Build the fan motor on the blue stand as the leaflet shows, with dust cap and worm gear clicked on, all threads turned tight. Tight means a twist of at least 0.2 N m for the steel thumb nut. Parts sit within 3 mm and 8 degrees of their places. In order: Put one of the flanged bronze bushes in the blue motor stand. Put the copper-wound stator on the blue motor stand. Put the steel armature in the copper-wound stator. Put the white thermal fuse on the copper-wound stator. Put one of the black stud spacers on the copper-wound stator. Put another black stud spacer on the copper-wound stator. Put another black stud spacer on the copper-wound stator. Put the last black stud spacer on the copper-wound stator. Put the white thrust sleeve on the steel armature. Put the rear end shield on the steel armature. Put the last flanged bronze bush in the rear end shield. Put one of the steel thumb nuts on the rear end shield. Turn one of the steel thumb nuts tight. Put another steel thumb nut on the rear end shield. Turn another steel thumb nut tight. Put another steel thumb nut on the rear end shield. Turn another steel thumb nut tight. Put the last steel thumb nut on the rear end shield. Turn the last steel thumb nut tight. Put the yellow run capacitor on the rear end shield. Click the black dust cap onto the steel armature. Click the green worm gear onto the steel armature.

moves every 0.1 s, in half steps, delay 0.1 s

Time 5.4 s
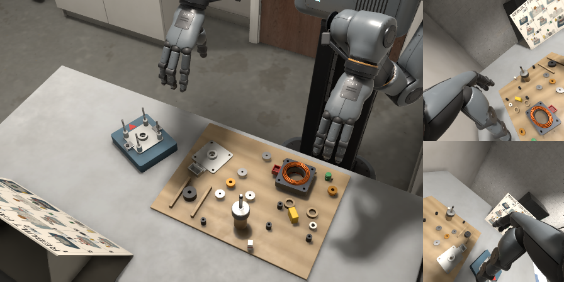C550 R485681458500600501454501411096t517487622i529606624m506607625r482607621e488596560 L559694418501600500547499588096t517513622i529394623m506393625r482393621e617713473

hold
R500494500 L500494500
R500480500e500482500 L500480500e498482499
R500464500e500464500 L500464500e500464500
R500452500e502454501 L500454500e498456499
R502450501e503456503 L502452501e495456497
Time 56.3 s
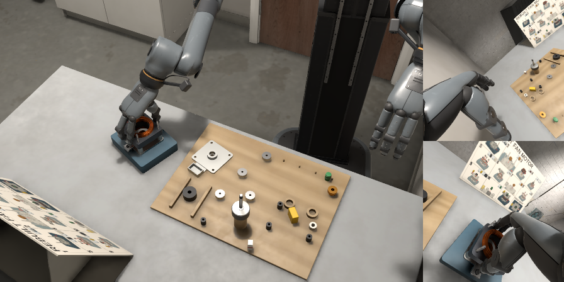C550 R449739464496600504425499434078t516501624i528596626m506595625r486543557e504685562 L585681408501600501556499583096t517513622i529394623m506393625r482393621e645692473

R501494502
hold
R502500501t503530499i500488502m499482499
R500498500t501510501i500496501m500494500
Rt500499500i500501500m500501500
Ri500501500m500501500
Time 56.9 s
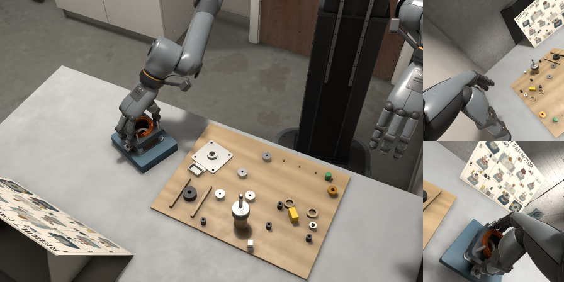C550 R448739464496600503425499434080t517500624i528597626m506596625r486543557e504685562 L585680408501600501556499583096t517513622i529394623m506393625r482393621e645692473

Rt500499500i500501500m500502500
Rt500499500i500501500m500502500
Rt500495500i500503499m500506500r500499502
Rt500492499i501506498m500506500r500499505
Ri501507498r500498506
Rr500498506
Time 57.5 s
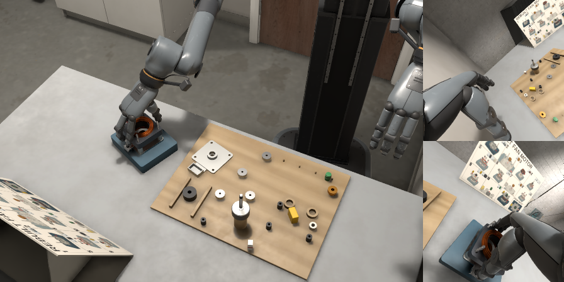C550 R448738464496600503425499434094t516491623i529601625m506603625r487542560e504685562 L585680408500600501556499583096t517513622i529394623m506393625r482393621e645692473

Rr500499505
hold
Ri500499501r500500502
Ri500498501
hold
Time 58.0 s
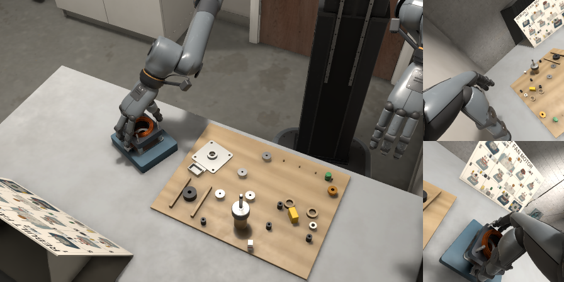C550 R449739464496600503425499434096t516490623i529605624m506604625r487540566e504685562 L585680408500600501556499583096t517513622i529394623m506393625r482393621e645692473

Rm500501499
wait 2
R500498500
R500488500
R502474501
R502454501
R500438500
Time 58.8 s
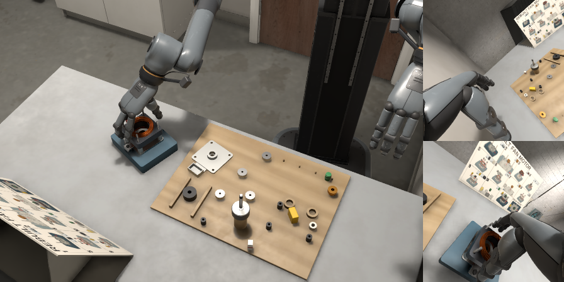C550 R449735464496600503425499434096t516490623i529604624m506605624r487540566e503685562 L585680408501600501556499583096t517513622i529394623m506393625r482393621e645692473

R500446500
R500464500
R500482500
hold
hold
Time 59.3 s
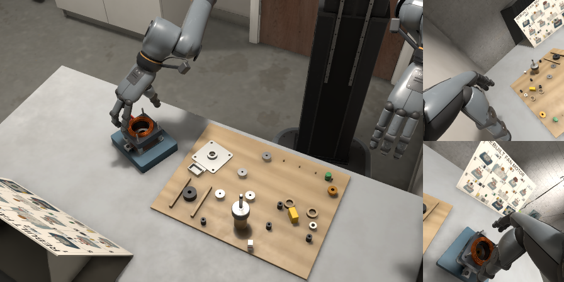C550 R449725464496600503425499434096t516490623i529604624m506605624r487540566e501682563 L585680408500600501556499583096t517513622i529394623m506393625r482393621e645692473

hold
hold
hold
R498502499
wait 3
Rm500499500
Rt501499500m500484499
Rt501498500i500501500m500455485
Rm500448466
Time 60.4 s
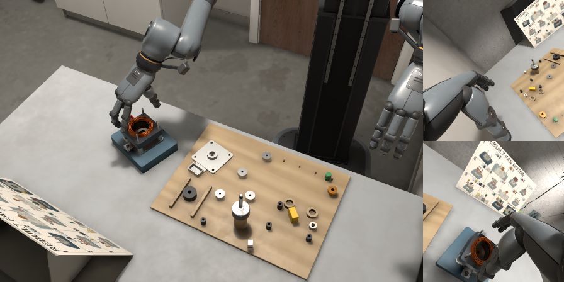C550 R448725464496600503425499434096t517489623i529604624m506600624r487540566e501682563 L585680408500600501556499583096t517513622i529394623m506393625r482393621e645692473

Rm500461456
Rt500499500m500483468
Rt500499500
Rm500499495
Rm500500498
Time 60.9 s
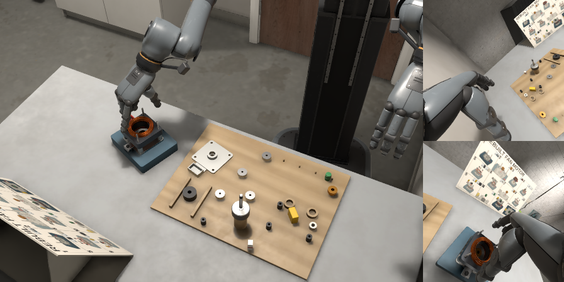C550 R448725464496600503425499434070t517487622i529604624m506544577r487540566e501682563 L585680408500600501556499583096t517513622i529394623m506393625r482393621e645692473

R503496497t500505502i500495501
R506492493t500511502i499489501
R515488483i499490500
R529486468498498499500t499510500i499493499
R543486456498494499500t499510500i499493499
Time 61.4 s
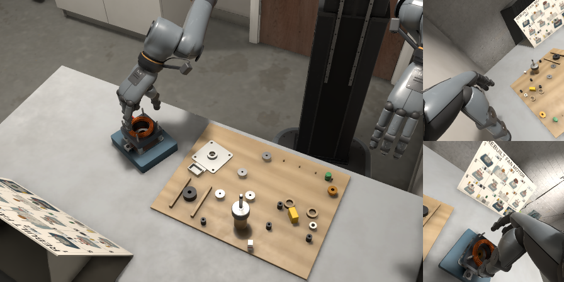C550 R450724462496600503425499434055t517497624i528592626m506544575r487540566e501683562 L585680408501600501556499583096t517513622i529394623m506393625r482393621e645692473

R551488447501490498500t500510500i499490500
R555488440501490498500t500511500i499489500e489506462
R558490437498488499500t500510500i499489500
R558492439498488499500t500509500i499488500
R558492437499488498500t500508500i499487500
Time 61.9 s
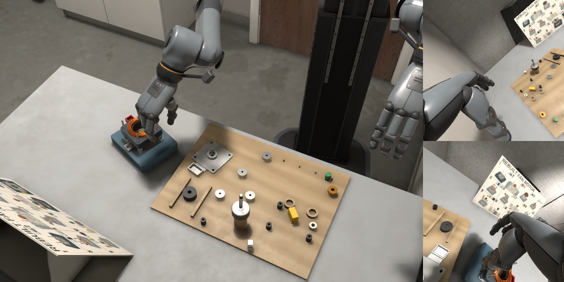C550 R464720448496600502430499428033t517512624i526578625m506544575r487540566e499685553 L585680408500600501556499583096t517513622i529394623m506393625r482393621e646692473

R558492437501490498500t500507500i499494500
R560492437501490498500t500509500i499494500
R560492439499488498500i500498500
R558492439499488498500t501508498i499487497m500500498r500500499
R558492439499488498500t500502500i500498500m500500499r500500501
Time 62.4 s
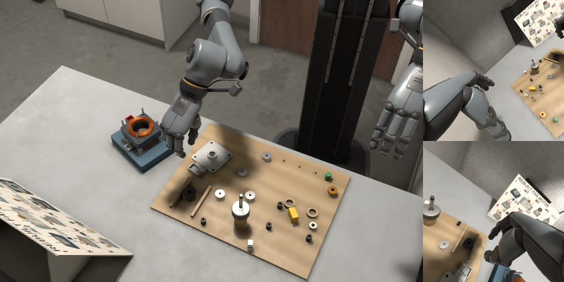C550 R480718431497600501438499421014t517524624i525566625m506544575r487540566e500688539 L585680408501600501556499583096t517513622i529394623m506393625r482393621e646692473

R558492439499490498500t500503499i500497499r500500501
R558494437499490498500t501514497i499490496m500500498r500500498
R558494437498488499500t500502500i500503500m500500501r500500499e505498441
R558494437498488499500r500500501
R558494439501488498500r500500501
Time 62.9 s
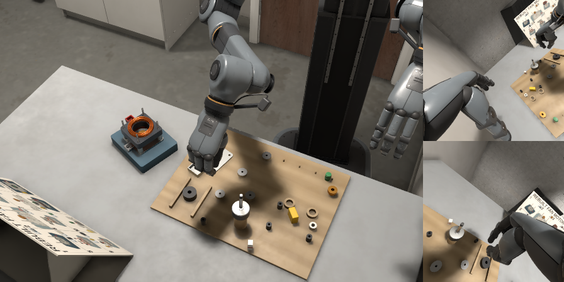C550 R497716413499600500448499415001t517533622i525558623m506544574r487540566e502689523 L585680408501600501556499583096t517513622i529394623m506393625r482393621e645692473

R554496444501490498500
R546500452499494498500
R534504466498496499500
R522506479
R511506489
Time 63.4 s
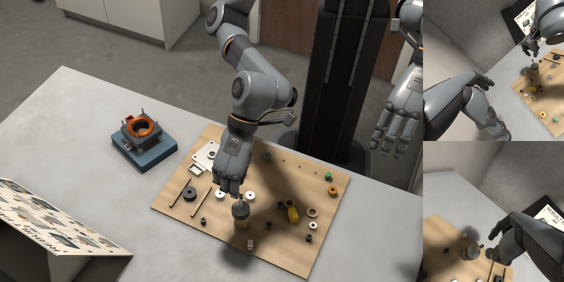C550 R510716400500600500454500411008t517530623i525564625m506544575r487540567e506688510 L585680408500600501556499583096t517513622i529394623m506393625r482393621e645692473

hold
R500500500
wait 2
R500510500
R501526502
R501548502
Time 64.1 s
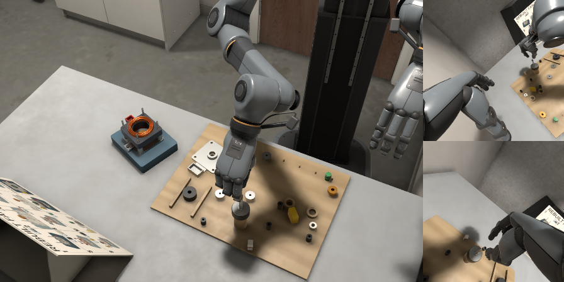C550 R511718399500600500454500411008t517530623i525564625m506544575r487540567e507688509 L585680408500600501556499583096t517513622i529394623m506393625r482393621e645692473

R501560502
R502550501
R502534501
R501518502
R499506502
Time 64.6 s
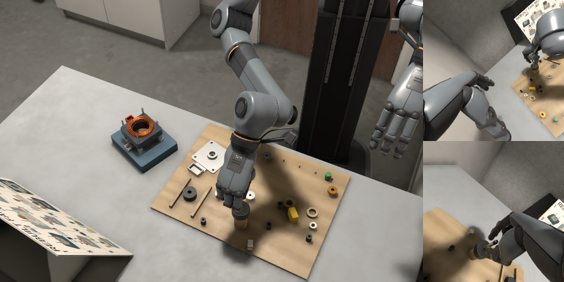C550 R511730400500600500454500411008t517529623i525564625m506544575r487540567e509690511 L585680408500600501556499583096t517513622i529394623m506393625r482393621e645692473

hold
Rt500502500i500499500
Rt500505500i500497500
Ri500496500
Rt500504500i500496500
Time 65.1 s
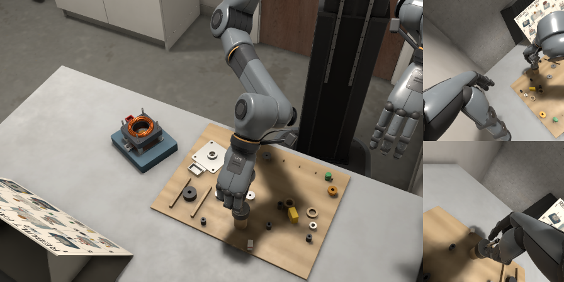C550 R511731400500600500454500411004t517532623i525562625m506544575r487540567e510690511 L585680408500600501556499583096t517513622i529394623m506393625r482393621e645692473

Rt500503500i500496500
Rt500504500i500496500
Rt500499500i500496500
Ri500496500
Rt500502499i500498499
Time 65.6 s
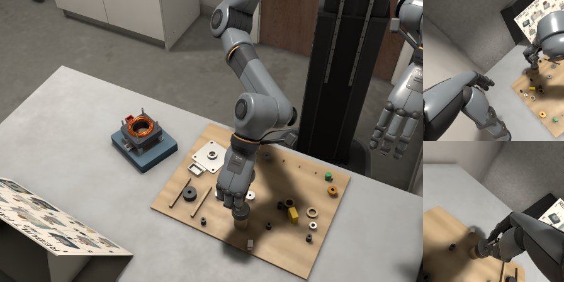C550 R511731400500600500454500411000t517535624i524556625m506544575r487540567e510690511 L585680408500600501556499583096t517513622i529394623m506393625r482393621e645692473

Rt501510497i500494497m500500498r500500498
Rt501513497i499491496m500500497r500500497
Rt501511497m500500497r500500497
Ri499490496m500500497r500500497
Rm500500497r500500497
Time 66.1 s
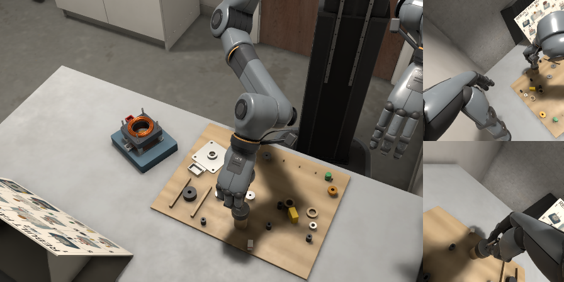C550 R511731400500600500454500411000t516538623i524555624m506544572r487540564e510690511 L585680408500600501556499583096t517513622i529394623m506393625r482393621e645692473

Rt503510497i499489496m500500497r500500497
Rm500500497r500500497
Rt503511497m500500497
Ri499489495m500500497r500501497
Rt504512496m500500497
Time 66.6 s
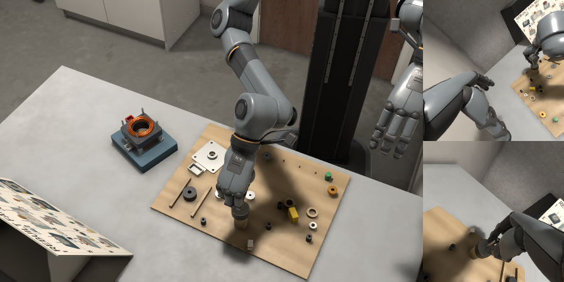C550 R511731400500600500454500411000t515537623i524554624m506544568r487540559e510690511 L585680408500600501556499583096t517513622i529394623m506393625r482393621e645692473

R500498500m500500497
R500486500t504513495i499489495m500501498r500501499
R500468500i499488495
R501438498t504513495i499487494r500501499e486488490
R499414502
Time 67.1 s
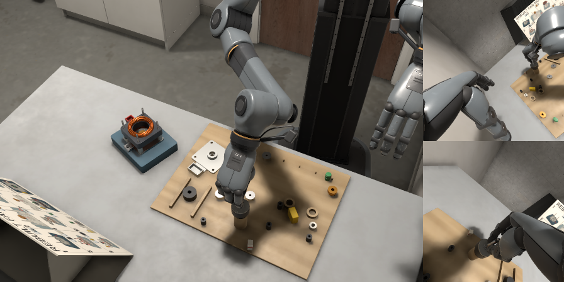C550 R511726400500600500453500411000t516538623i524555624m506545564r487542557e509690511 L585681408501600501556499583096t517513622i529394623m506393625r482393621e645692473

R488416515
R471434530
R449456553
R432468569
R423480581
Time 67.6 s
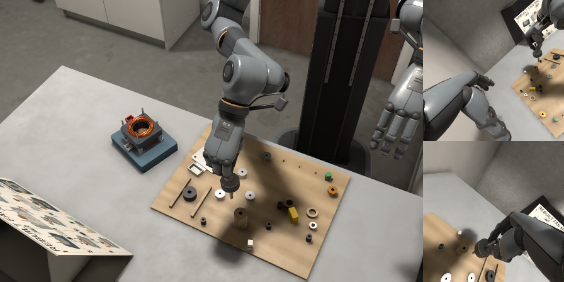C550 R505710406500600500453499411000t516538623i524554624m506545564r486543556e503688514 L586681408500600501556499583096t517513622i529394623m506393625r482393621e645692473

R423486581
R423490581
R423490579
R423490579501500498500e479482579
R423490581t505514495
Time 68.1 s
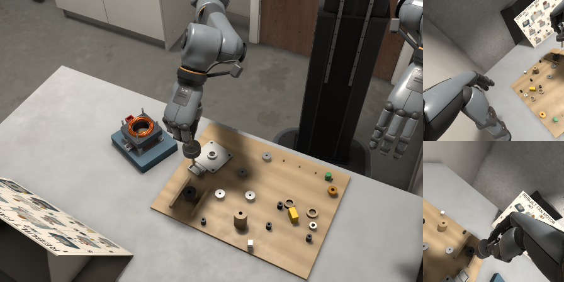C550 R481706429500600500454500411000t516538623i524554624m506545564r486543556e496686535 L585680408500600501556499583096t517513622i529394623m506393625r482393621e645692473

R423490581
R423490581
R423492581
R423496579
R425502577
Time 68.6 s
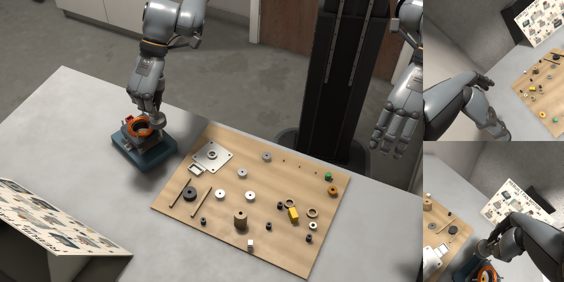C550 R459704451501600500454500411000t516538623i524554624m506545564r486543556e494681555 L585680408500600501556499583096t517513622i529394623m506393625r482393621e645692473

R434512569
R454532550
R474546526
R489546510
R498534501
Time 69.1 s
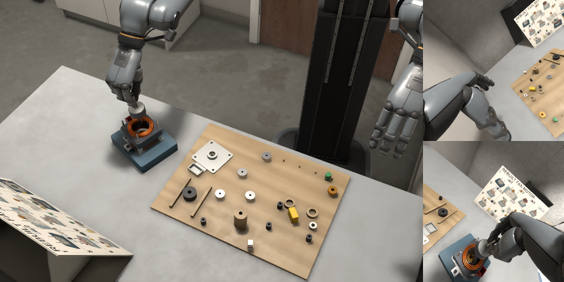C550 R446712464501600500453500411000t516538623i524554624m506545564r486543556e497679564 L585680408501600501556499583096t517513622i529394623m506393625r482393621e645692473

R502518501
hold
hold
R502498501
hold
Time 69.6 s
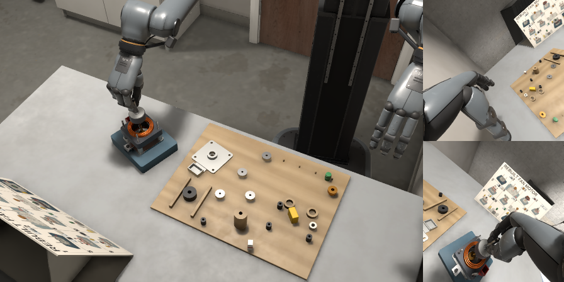C550 R446716464500600500453500412000t516538623i524554624m506545564r486543556e498680564 L585680408501600501556499583096t517513622i529394623m506393625r482393621e645692473

R501502502496500499500t506514495
R503508505495500497500
R503510505495500497500
R503508505495500497500
hold
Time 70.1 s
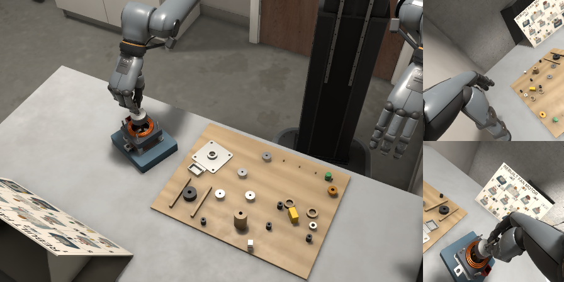C550 R447718465502600497453498412000t517538623i524555624m506545564r486543556e500680565 L585680408501600501556499583096t517513622i529394623m506393625r482393621e645692473

hold
hold
hold
R498498499
hold
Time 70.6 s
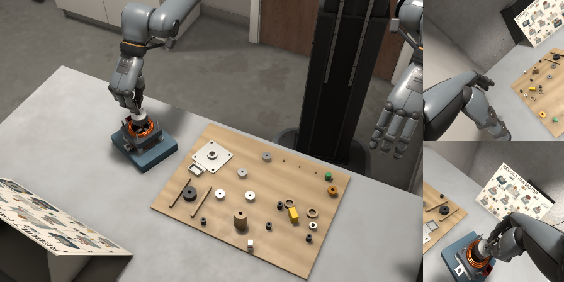C550 R447719465503600496453498412000t517538623i524555624m506545564r486543556e500681566 L585680408501600501556499583096t517513622i529394623m506393625r482393621e645692473

R498498499
hold
R500496500
hold
hold
